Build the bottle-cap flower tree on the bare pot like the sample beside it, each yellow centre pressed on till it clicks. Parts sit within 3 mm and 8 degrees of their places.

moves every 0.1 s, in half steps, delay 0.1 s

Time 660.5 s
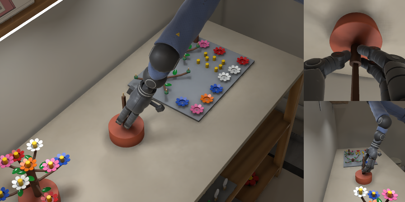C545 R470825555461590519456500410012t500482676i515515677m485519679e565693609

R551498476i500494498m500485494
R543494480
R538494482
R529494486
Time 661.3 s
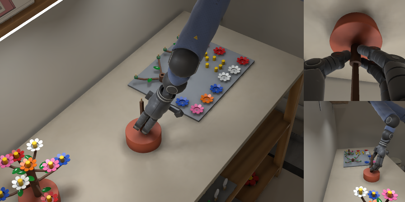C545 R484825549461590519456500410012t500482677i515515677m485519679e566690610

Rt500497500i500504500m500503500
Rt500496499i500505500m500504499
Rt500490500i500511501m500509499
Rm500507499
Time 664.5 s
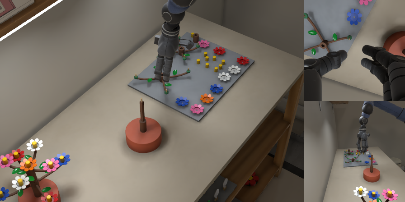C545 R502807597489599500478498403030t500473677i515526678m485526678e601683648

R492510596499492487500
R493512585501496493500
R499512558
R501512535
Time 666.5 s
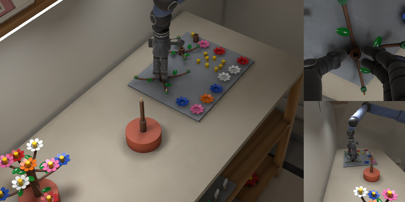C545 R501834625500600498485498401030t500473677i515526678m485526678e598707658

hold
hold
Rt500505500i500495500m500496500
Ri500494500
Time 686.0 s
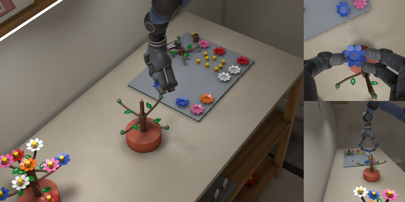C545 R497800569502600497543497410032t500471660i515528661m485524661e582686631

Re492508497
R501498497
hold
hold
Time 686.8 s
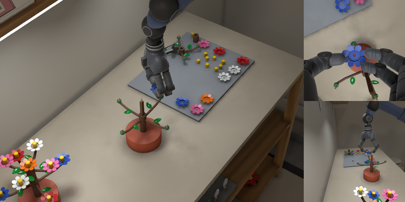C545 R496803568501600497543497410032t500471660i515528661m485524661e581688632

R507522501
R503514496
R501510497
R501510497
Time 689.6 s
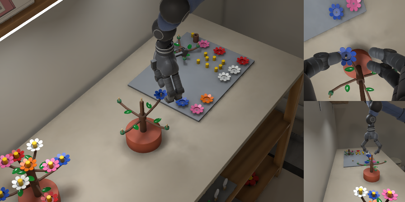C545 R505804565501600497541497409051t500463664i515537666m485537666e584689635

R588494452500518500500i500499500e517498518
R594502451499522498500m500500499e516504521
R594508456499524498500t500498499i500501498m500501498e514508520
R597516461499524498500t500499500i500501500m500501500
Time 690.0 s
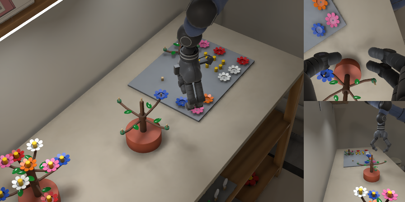C545 R524804555500600497528497404049t500464664i515536666m485536666e588687639

R594524469499524498500t500501499i500499499m500499500
R579532485499522498500t500499499i500500499m500501499
R559538503499518498500m500500498
R534544526498518496500i500501499e516534534
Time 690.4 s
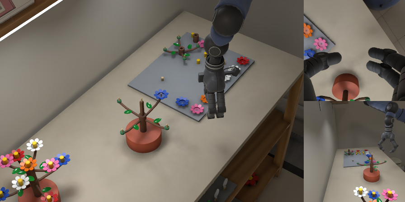C545 R542810550499600497511497401050t500463663i515536665m485536665e590691643

R510546544499518498500
R482546561500520500500
R463544572500522500500
R450542577500524500500e521536535
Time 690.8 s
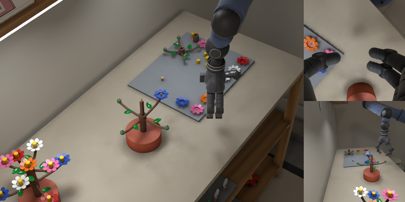C545 R542821562499600496496496400052t500462662i515537664m485537664e594698651

R443534576500524500500
R439530573502522499500
R436528570503520501500
R439526562501514502500e501524511
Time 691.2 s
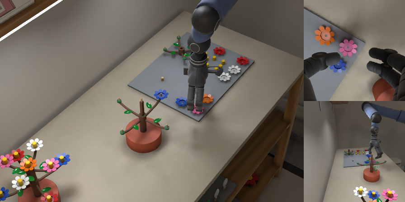C545 R531828577500600496480496402052t500462662i515537664m485537664e598706657

R448522553
R462516538
R477514522
R491506509
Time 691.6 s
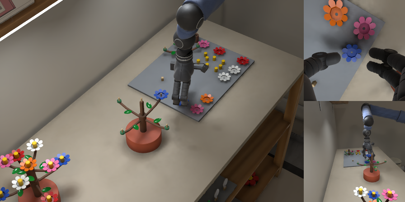C545 R520834590500600496474496404052t500462662i515537664m485537664e597710659

hold
hold
hold
hold
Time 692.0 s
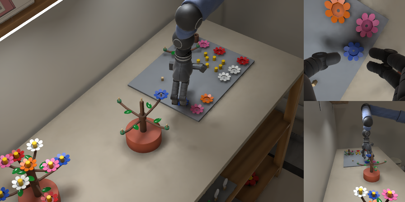C545 R519835591499600496474496403052t500462662i515537664m485537664e597711659

hold
R499508498
R499518498
R501524497
R501524497501502502500
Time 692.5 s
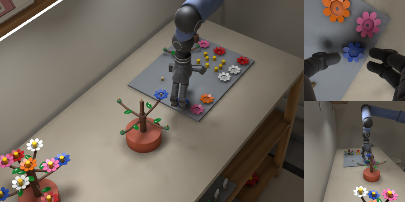C545 R518838591499600496474496403052t500462662i515537664m485537664e596713659

R501518497
R501510497
R501506497
R502506499
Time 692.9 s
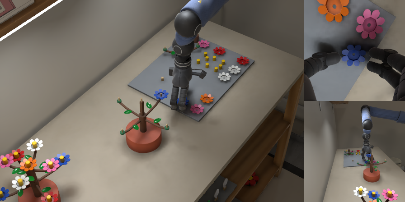C545 R518842591499600497473496404052t500462662i515537664m485537664e595715659

hold
R501498497
Rt500503497i500496496m500496496
Rt500512496i500488496m500488496
hold
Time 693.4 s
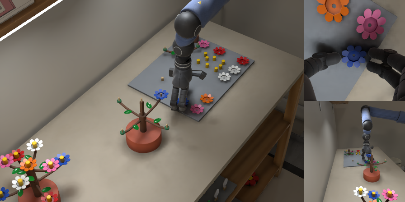C545 R518843591498600497473496404049t500463661i515535662m485535662e595716659

Ri500490499m500490499
Rt500492503i500500499
Rm500495500
Rt500504499i500499499m500500499
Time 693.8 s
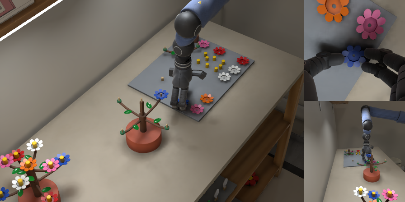C545 R518843591499600497473496404035t500467660i515527660m485524660e595716659

Rt500511496i500497499m500500499
hold
R501492497t500506498i500496499e498496496
R501486497e501490497
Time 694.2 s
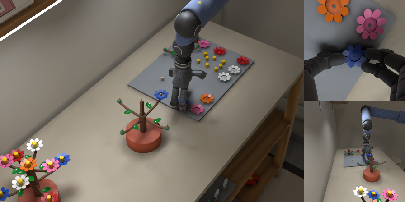C545 R518843591499600497473496404032t500471659i515529660m485525660e595716659

R501478497i500496499
R502474499
R502474499
R501474497
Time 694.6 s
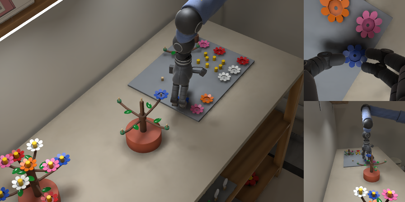C545 R519838591498600497473496404032t500472659i515529660m485525660e596713659

R501482497
hold
hold
R506486493
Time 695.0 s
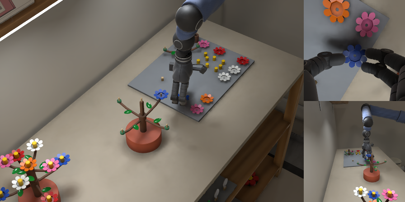C545 R519836591498600497473496404032t500472659i515529661m485525660e597712659

R512470483
R526458466i500495499
R537454447e499474487
R543452431t500504498e493468481
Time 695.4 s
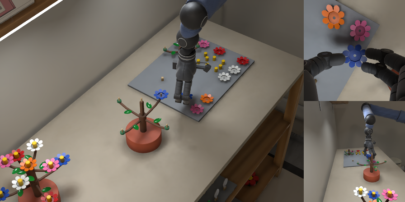C545 R521831587498600497473496404032t500472659i515529661m485525660e598709659

R545450417501502497500
R543452409501504497500
R536452408499504498500
R528452405499504498500e470470459
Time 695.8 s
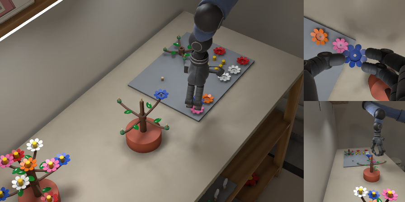C545 R531819568498600497471497404032t500472659i515529661m485525660e595701653

R519452405499504498500e465468450
R507450402e459470442
R493450404499504498500e459466435
R472450407e464442419
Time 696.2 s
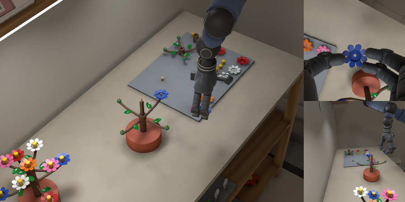C545 R534809547499600497469497405032t500472659i515529661m485525660e587694642

R456454415500504500500e467442416
R439458427e465466426
R423462439498504501500e465486435
R409470457498504501500e465496439
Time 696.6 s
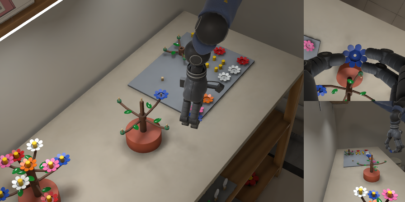C545 R523799530499600498466497406032t500472659i515529661m485525660e579682623

R401476469498504501500e465502444
R398484481e466506445
R396490491501504502500e466510447
R396496500501504502500e467516449
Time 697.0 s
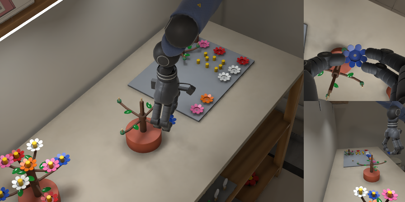C545 R500795524500600497464497407032t500472659i515529661m485525660e571681609

R393502508501504502500e465522450
R396510514e465526450
R398516519500502504500e466528452
R407520519
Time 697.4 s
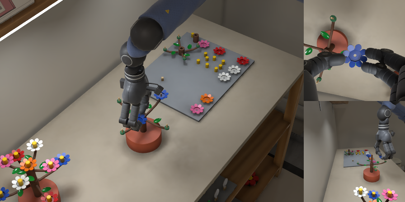C545 R477796527500600497461497408032t500472659i515529661m485525660e563685597

R423522519
R446524512501500502500
R469522506
R487512501
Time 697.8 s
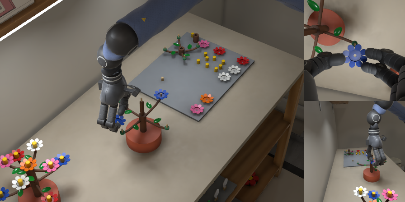C545 R462801530500600496461497408032t500472659i515529661m485525660e557691588

hold
hold
R502498499501500502500
hold
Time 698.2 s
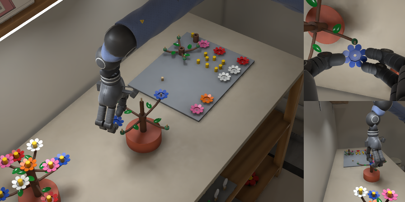C545 R461802531499600497461497408032t500472659i515529661m485525660e556693587

R505498496
R515502491
R525506488500502500500
R524512491
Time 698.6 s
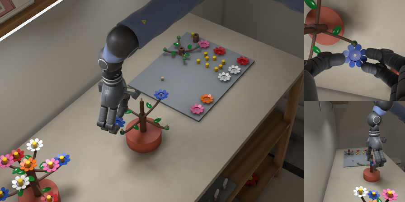C545 R463803530498600497461496408032t500472659i515529661m485525660e557692588

R517518494
R508518494
R502514495
R501510497e494506492
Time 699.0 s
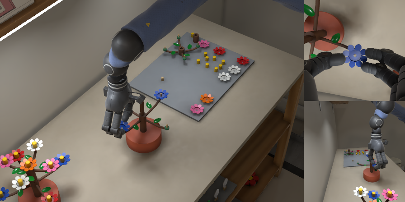C545 R466807529498600497460496408032t500472659i515529661m485525660e557694591

R502510499
R501510497
R501510497t500503499i500496498
R501506497t500501500i500499500m500499500
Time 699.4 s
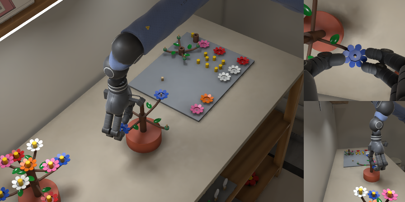C545 R465810529498600497460496408032t500472659i515529661m485525660e556695591

Rt500499500i500501500m500501500
Rt500498500i500502500m500503500
Rt500496500i500504500m500504500
Rt500494500i500506500m500507500
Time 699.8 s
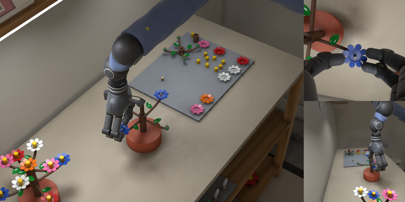C545 R465810529498600497460496408035t500470659i515530661m485526660e556696591

Rt500491505i500509507m500512507
Ri500507506
hold
hold
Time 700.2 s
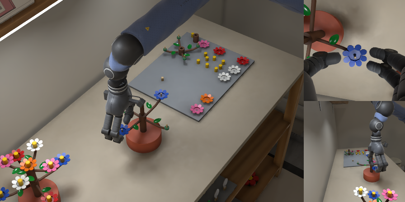C545 R465810529498600497460496408054t500462664i515539667m485538666e556696591

hold
hold
R500498496i500499500
Rt500499501
hold
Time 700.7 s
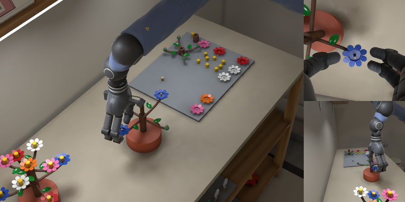C545 R465810529498600497460496408055t500461664i515540667m485539667e556696591

Rt500499501
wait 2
R501482497t500501499
R504464498t500504498i500498499m500498499
R513442500t500501499i500499500m500499500
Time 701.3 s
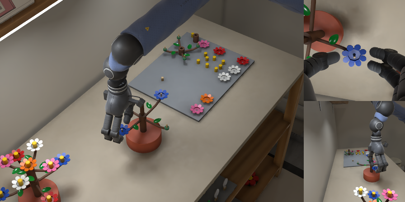C545 R465809529498600497460496408056t500460665i515539667m485539667e556695590

R525428506t500502499i500498500m500498500
R547424520502496499500i500498500m500498500e535450528
R567432535502492499500t500502499e545448549
R579446547500488500500t500501500e552456568
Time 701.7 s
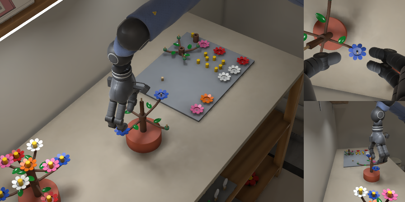C545 R471795531498600497461497408051t500463664i515537667m485537667e562686595

R584464556499484498500t500501500e554468578
R586478561499482498500e555478580
R585488564501482497500m500500499e557484579
R582496567501482497500i500500499e556490577
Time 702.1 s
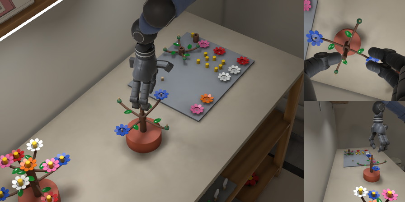C545 R489787543498600497472496404049t500464664i515536667m485536667e575677612

R581504570501480497500e559494578
R580508571499480498500i500500499e561500578
R578512572501482497500t500498500i500502500m500502500e562504575
R578518576501482497500t500500499i500499500m500500499e563508572
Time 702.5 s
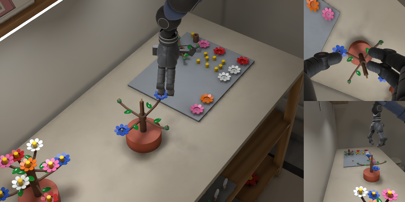C545 R507787558498600497486496401049t500464664i515536666m485536666e590675630

R577520574501480497500t500501499i500499500e564510571
R572520574499480498500t500498499i500500498m500500498e565512569
R570524573501482497500e566514566
R570526573502482499500t500498500e566520562
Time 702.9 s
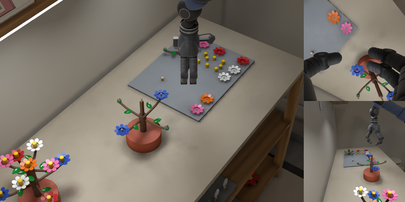C545 R524792575499600496500496400049t500464663i515536665m485536665e605676646

R570528573502482499500e569524563
R568528574502482499500e570526560
R566532575502482499500e571528557
R566534575499482498500e572530555
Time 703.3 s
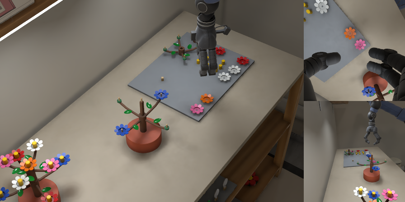C545 R539799592499600497515497401052t500462663i515537664m485537664e621681660

R566534575501482497500e574532554
R565534573502482499500e574536549
R564536571502482499500e578540548
R563538572502480499500e576542544
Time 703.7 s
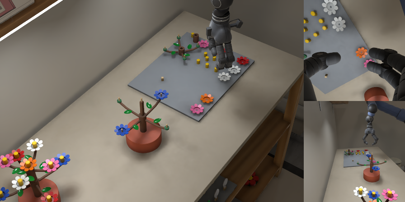C545 R554807610500600496529496404052t500462663i515537664m485537664e638688672

R564542574502480499500e577546541
R563542572502482499500e578548539
R563544572502484499500e581548535
R563548572502488499500e582556534
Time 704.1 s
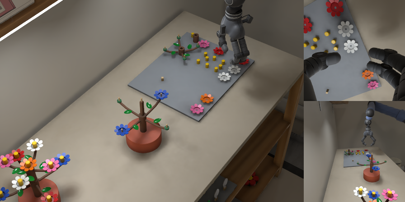C545 R568817626501600496542496410052t500462663i515537664m485537664e656697680

R561548569502490499500e578558530
R554548559e568552523
R545548549503498501500e560562520
R532538531e546564518
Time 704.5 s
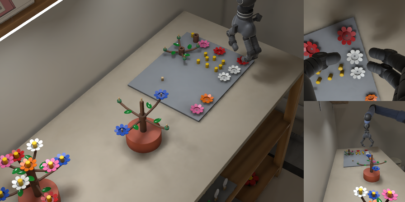C545 R581828642502600496549496413052t500462663i515537664m485537664e673709687

R519526517e525542510
R510512507e509520505
hold
hold
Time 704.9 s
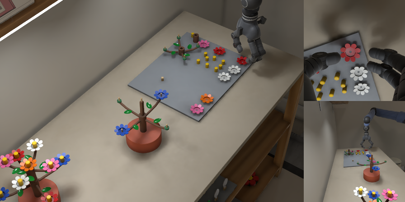C545 R586835647501600497550497413052t500462663i515537664m485537664e680718689

R499496498500500500500
hold
R496504500
R490512502
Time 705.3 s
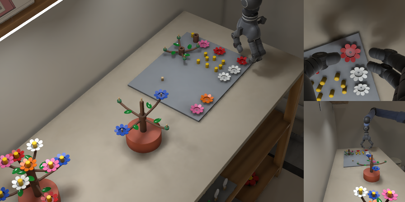C545 R586835647501600497550497413052t500462663i515537664m485537664e680718689

R490522502
R495526503
R498520501
R499510498
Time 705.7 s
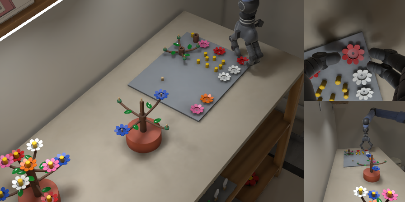C545 R584840648502600497550497413052t500462663i515537664m485537664e677719689

R501506497
R501504497
R501502497e504516503
hold
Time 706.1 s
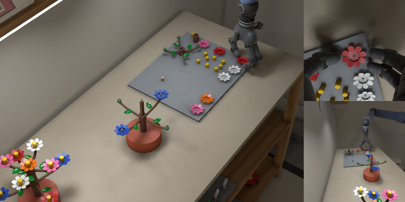C545 R584843648502600497550497413052t500462663i515537664m485537664e676720690

hold
Rt500503496i500496496m500496496
Rt500512496i500488496m500488496
hold
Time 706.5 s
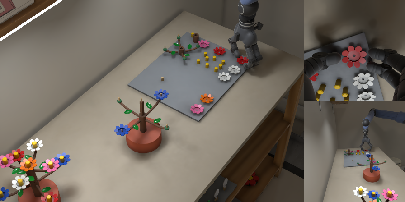C545 R584843648501600497550497413048t500463661i515535662m485535662e676722690

Ri500490499m500490499
Rt500492503i500500499
Rm500495499
Rt500503498i500499499m500499499
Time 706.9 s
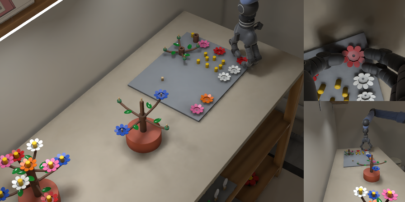C545 R584843648501600497550497413035t500468660i515527660m485525660e676721690

Rt500509496i500497499m500500499
R501496497t500510496m500500499
R501492497i500496499
R501486497t500504499i500497500m500499500
